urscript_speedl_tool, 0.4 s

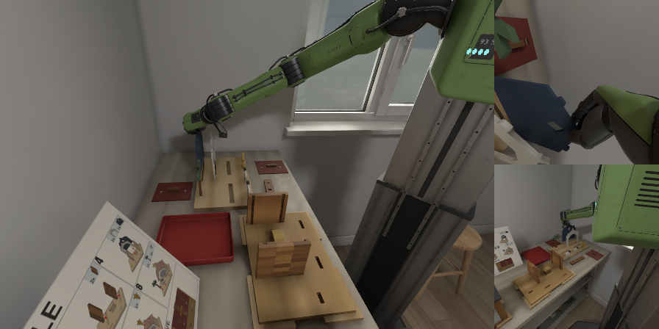R -189 326 835, -7 57 82, -99 7 -13, 2, tips 15 37 124, 24 55 126, 7 54 126, -10 41 59. Base. Camera 536, 2 50 87, 100 -4 0

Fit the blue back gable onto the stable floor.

speedl(in_tool([-0.005, 0.001, -0.002, 0.00, 0.00, 0.00]), a=5)
rq_move(254)
set_thumb([0.000, 0.000, 0.000])
set_index([0.000, 0.000, 0.000])
set_middle([0.000, 0.000, 0.000])
set_ring([0.000, 0.000, 0.000])
set_base([0.000, 0.000, 0.000])
